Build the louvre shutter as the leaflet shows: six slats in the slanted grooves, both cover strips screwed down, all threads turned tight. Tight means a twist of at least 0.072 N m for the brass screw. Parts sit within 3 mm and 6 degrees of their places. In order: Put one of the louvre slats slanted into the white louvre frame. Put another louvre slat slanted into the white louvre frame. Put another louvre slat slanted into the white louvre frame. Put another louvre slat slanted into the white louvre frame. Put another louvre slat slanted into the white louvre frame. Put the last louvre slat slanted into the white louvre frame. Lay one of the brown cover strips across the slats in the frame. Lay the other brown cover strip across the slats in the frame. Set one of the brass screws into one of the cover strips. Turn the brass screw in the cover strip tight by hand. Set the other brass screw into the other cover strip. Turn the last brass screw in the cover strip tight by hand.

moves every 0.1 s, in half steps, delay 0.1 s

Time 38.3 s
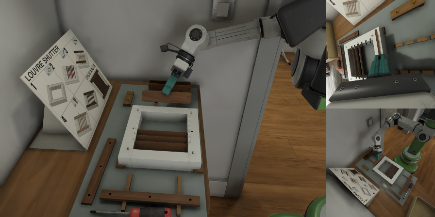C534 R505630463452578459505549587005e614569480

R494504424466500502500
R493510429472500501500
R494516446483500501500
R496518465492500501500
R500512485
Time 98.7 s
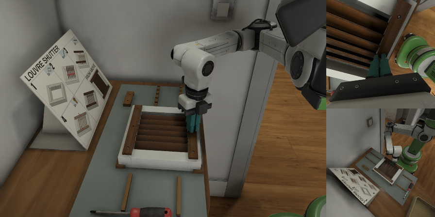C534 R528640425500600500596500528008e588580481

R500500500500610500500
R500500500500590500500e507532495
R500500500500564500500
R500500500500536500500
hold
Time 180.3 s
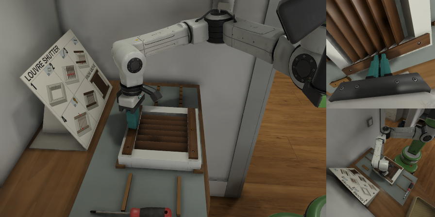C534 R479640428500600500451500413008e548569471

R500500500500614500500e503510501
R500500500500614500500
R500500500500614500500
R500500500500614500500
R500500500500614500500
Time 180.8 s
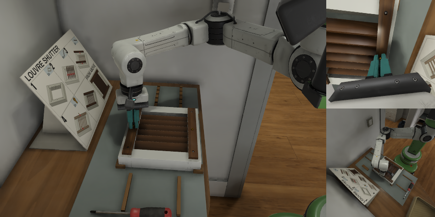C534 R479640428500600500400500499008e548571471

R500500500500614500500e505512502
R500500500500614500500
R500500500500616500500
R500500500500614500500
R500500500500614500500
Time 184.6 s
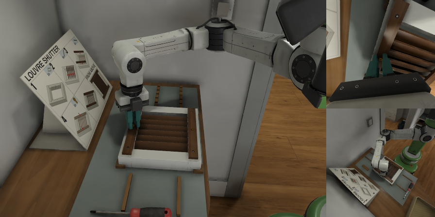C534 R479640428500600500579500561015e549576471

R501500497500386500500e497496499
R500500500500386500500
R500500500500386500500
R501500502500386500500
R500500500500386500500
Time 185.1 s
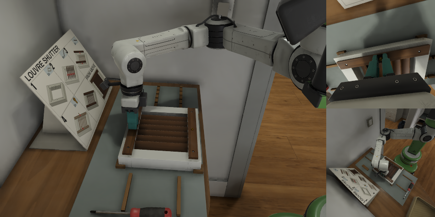C534 R479640428500600500487500599015e549573471

R500500500500386500500
R502500499500386500500
R500500500500386500500
R500500500500386500500e500500500
R500500500500386500500
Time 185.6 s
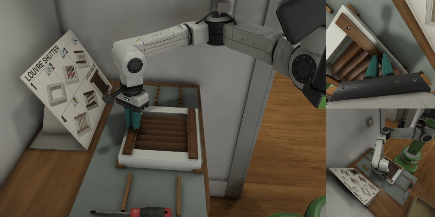C534 R479640428500600500408500539015e548571471

R500500500500386500500
R500500500500386500500
R500500500500386500500
R501500502500386500500
R500500500500386500500
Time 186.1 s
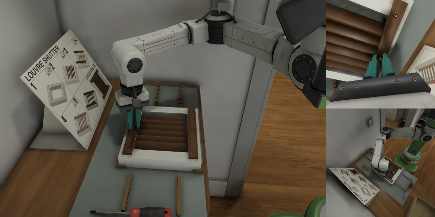C534 R479640428500600500420500440015e548569471

R500500500500386500500e500502500
R500500500500384500500
R500500500500398500500
R500500500500422500500
R500500500500452500500
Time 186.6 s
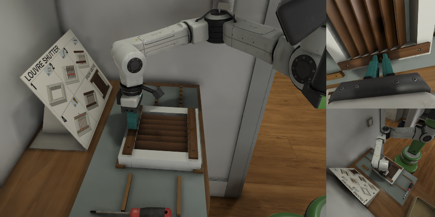C534 R479640428500600500494500400015e548569471

R502500499500480500500
hold
hold
R500500500500500500485
hold
hold
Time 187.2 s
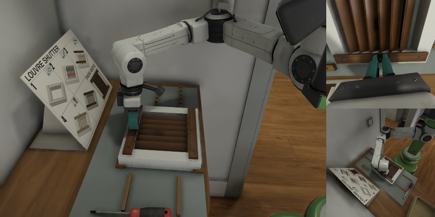C534 R479640428500600500509500400015e548568471

hold
hold
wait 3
R500500500500514500500
R500500500500532500500
R500500500500564500500
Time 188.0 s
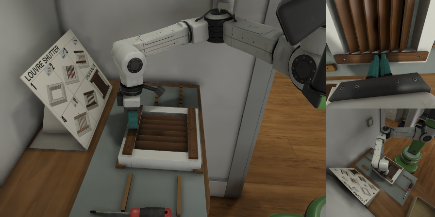C534 R479640428500600500502500400008e548568471

R500500500500592500500
R500500500500606500500
R500500500500608500500e503508501
R500500500500610500500
R500500500500610500500
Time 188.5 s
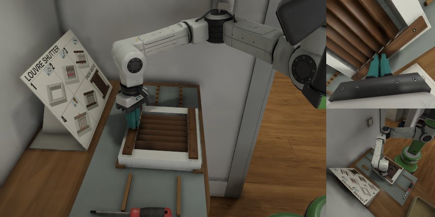C534 R479640428500600500426500433008e548570471

R500500500500610500500
R500500500500610500500e503508501
R500500500500610500500
R500500500500610500500
R500500500500610500500
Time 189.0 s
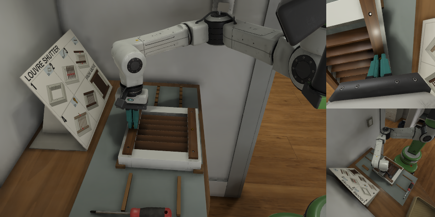C534 R479640428500600500404500527008e548571471

R500500500500610500500e502514499
R500500500500610500500
R500500500500604500500
R500500500500578500500
R500500500500548500500
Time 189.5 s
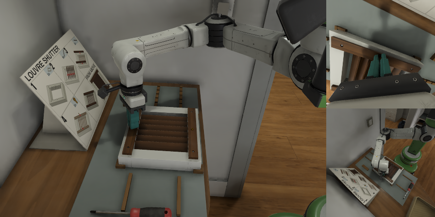C534 R479640428500600500467500594008e549573471

R500500500500524500500
hold
hold
R500500500500514500500
R500500500500530500500
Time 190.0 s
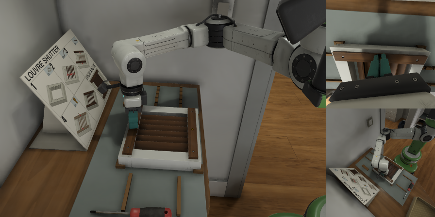C534 R479640428500600500483500599008e549573471

R500500500500538500500
R500500500500538500500
R500500500500538500500
R500500500500538500500
R500500500500538500500
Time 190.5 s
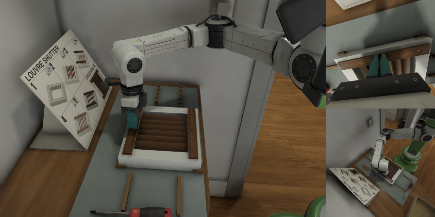C534 R479640428500600500517500599008e549574471

R500500500500536500500
R502500499500536500500
R502500499500538500500
R500500500500538500500
R500500500500538500500
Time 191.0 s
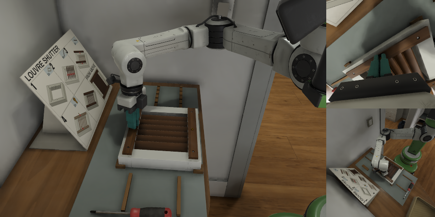C534 R479640428500600500546500589008e549574471

R500500500500538500500
R502500499500536500500e499512498
R502500499500528500500
R500500500500518500500
R500500500500514500500
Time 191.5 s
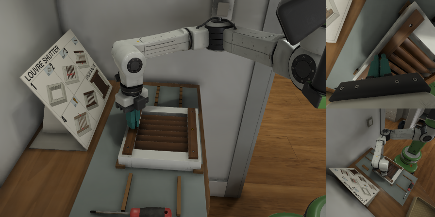C534 R479640428500600500573500568008e549576471

R500500500500512500500
R500500500500512500500
R500500500500514500500
R500500500500524500500
R500500500500532500500
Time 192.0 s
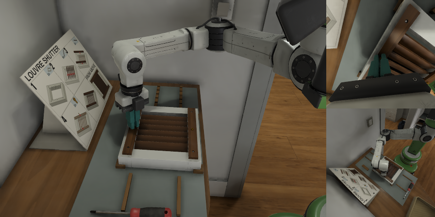C534 R479640428500600500581500559008e549576471

R500500500500536500500
R500500500500536500500
R502500499500528500500
R500500500500520500500
R500500500500514500500
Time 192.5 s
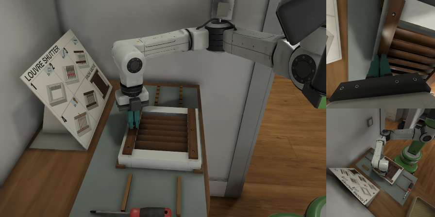C534 R479640428500600500594500535008e549577471

R500500500500512500500
R500500500500512500500
R500500500500512500500
R500500500500508500500
hold
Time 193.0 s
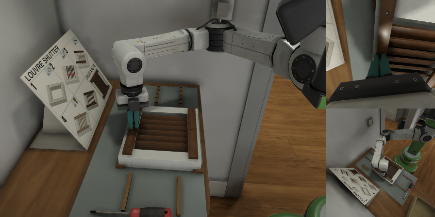C534 R479640428500600500597500523008e549577471

hold
R502500499500500500510
R502500499500500500507
hold
hold
R500500500500498500500
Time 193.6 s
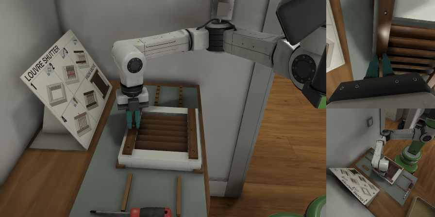C534 R479640428500600500598500522018e549577471

R500500500500480500500
R500500500500458500500
R500500500500426500500
R499500498500400500500
R499500498500388500500
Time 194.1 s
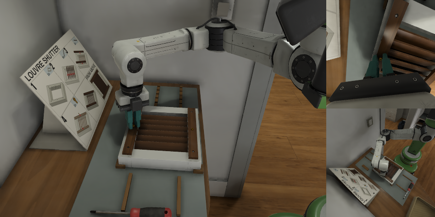C534 R479640428500600500586500550015e549576471

R500500500500386500500
R501500502500386500500e500498500
R500500500500390500500
R500500500500412500500
R500500500500440500500
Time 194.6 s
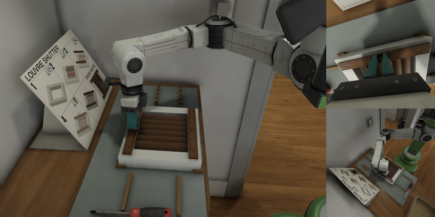C534 R479640428500600500494500600015e549573471

R502500499500468500500
hold
hold
R500500500500502500485
hold
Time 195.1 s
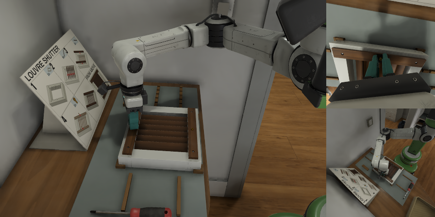C534 R479640428500600500474500597015e549573471

R500500500500500500500
hold
hold
hold
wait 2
R500500500500516500500
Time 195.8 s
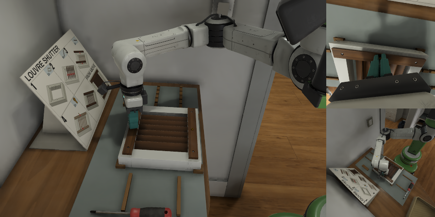C534 R479640428500600500474500597008e549573471

R500500500500532500500
R500500500500538500500
R500500500500536500500
R500500500500528500500
R500500500500518500500
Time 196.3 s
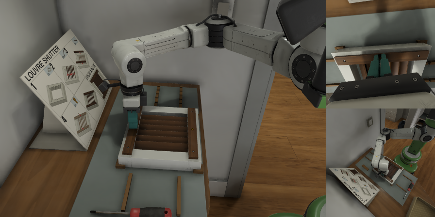C534 R479640428500600500501500600008e549573471

R500500500500514500500
R500500500500512500500
R500500500500512500500
R500500500500514500500
R500500500500514500500
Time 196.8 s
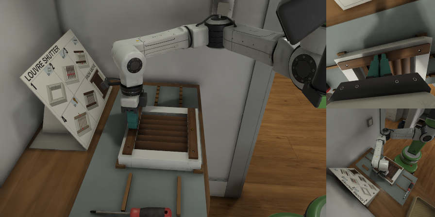C534 R479640428500600500513500599008e549574471

R500500500500512500500
R500500500500512500500
R500500500500514500500
R502500499500514500500
R502500499500512500500
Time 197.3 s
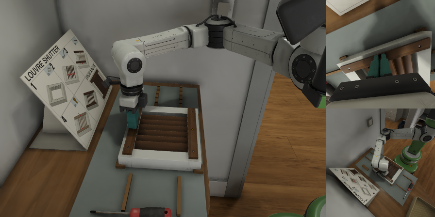C534 R479640428500600500525500597008e549574471

R502500499500512500500
R500500500500514500500
R500500500500514500500
R500500500500512500500
R500500500500512500500
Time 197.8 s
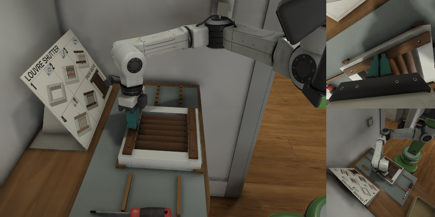C534 R479640428500600500536500593008e549574471

R500500500500516500500
R500500500500524500500
R500500500500532500500
R500500500500538500500
R500500500500536500500
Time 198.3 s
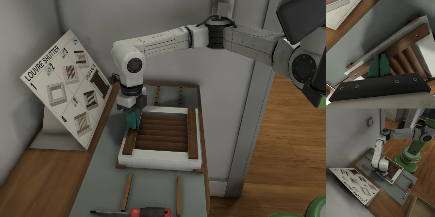C534 R479640428500600500555500584008e549574471

R502500499500528500500
R502500499500518500500e499508498
R502500499500514500500
R500500500500512500500
R500500500500512500500
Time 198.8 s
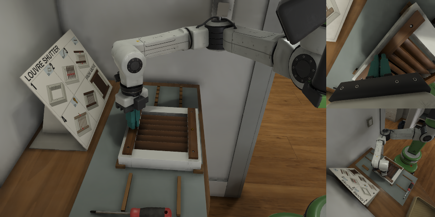C534 R479640428500600500571500571008e549576471

R500500500500514500500
R500500500500524500500
R500500500500534500500
R500500500500538500500
R500500500500538500500
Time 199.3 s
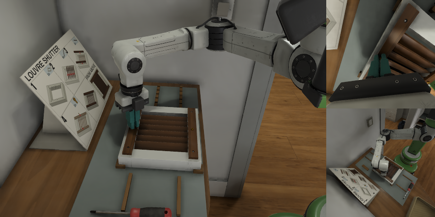C534 R479640428500600500582500557008e549576471

R500500500500538500500
R500500500500536500500
R500500500500522500500
hold
hold
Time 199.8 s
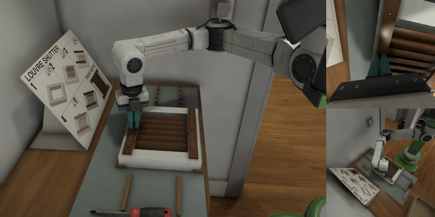C534 R479640428500600500596500530008e549577471

R502500499500500500510
R502500499500500500507
hold
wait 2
R500500500
R500500500500498500500
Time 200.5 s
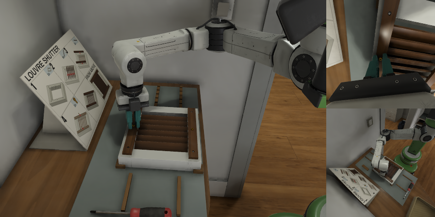C534 R479640428500600500596500529015e549577471

R500500500500484500500
R500500500500464500500
R500500500500432500500
R499500498500402500500
R500500500500388500500e501494502
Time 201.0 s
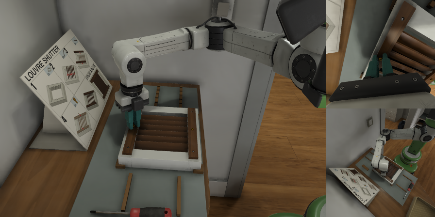C534 R479640428500600500572500569015e549575471

R500500500500386500500
R500500500500386500500
R500500500500390500500
R500500500500416500500
R502500499500446500500
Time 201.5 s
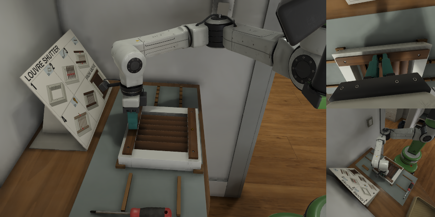C534 R479640428500600500490500600015e549573471

R500500500500474500500
hold
hold
R500500500500500500485
hold
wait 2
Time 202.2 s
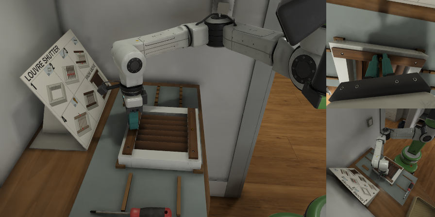C534 R479640428500600500473500596012e549572471

hold
hold
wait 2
R502500499500516500500
R502500499500530500500
R500500500500538500500
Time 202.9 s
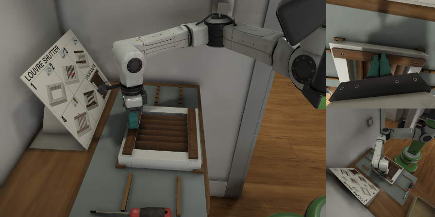C534 R479640428500600500480500598008e549573471

R500500500500538500500
R500500500500528500500
R500500500500518500500e499508498
R500500500500514500500
R500500500500512500500
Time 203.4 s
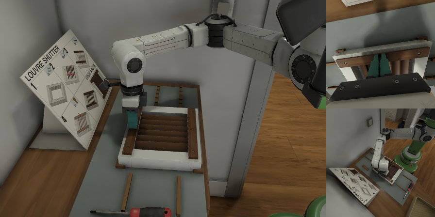C534 R479640428500600500505500600008e549574471

R500500500500512500500
R500500500500514500500
R502500499500524500500
R502500499500532500500
R500500500500528500500
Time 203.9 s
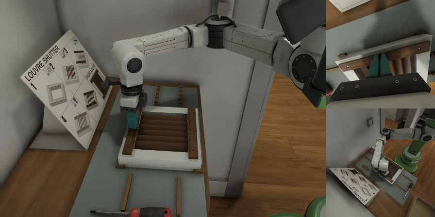C534 R479640428500600500519500598008e549574471

R500500500500518500500
R500500500500514500500
R500500500500512500500
R500500500500512500500
R500500500500512500500
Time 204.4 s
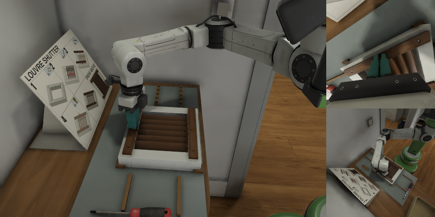C534 R479640428500600500537500593008e549574471

R500500500500514500500
R500500500500514500500
R500500500500514500500
R500500500500512500500
R500500500500512500500
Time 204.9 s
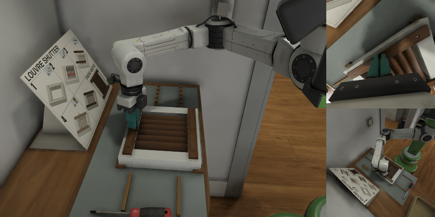C534 R479640428500600500548500588008e549574471

R500500500500514500500
R500500500500524500500
R502500499500532500500
R502500499500528500500
R500500500500518500500
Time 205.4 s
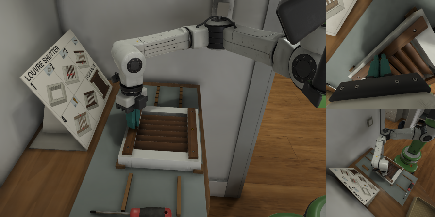C534 R479640428500600500564500577008e549575471

R500500500500514500500
R500500500500512500500
R500500500500512500500
R500500500500512500500
R500500500500514500500
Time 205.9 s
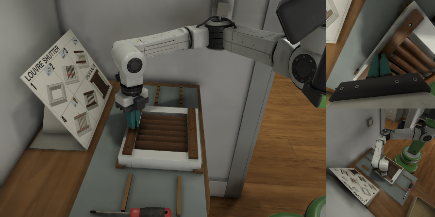C534 R479640428500600500572500569008e549575471

R500500500500514500500
R500500500500514500500
R502500499500512500500
R502500499500512500500
R502500499500514500500
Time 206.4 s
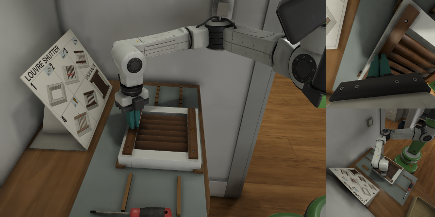C534 R479640428500600500580500560008e549575471

R502500499500524500500
R500500500500532500500e499510498
R500500500500536500500
R500500500500536500500
R500500500500524500500
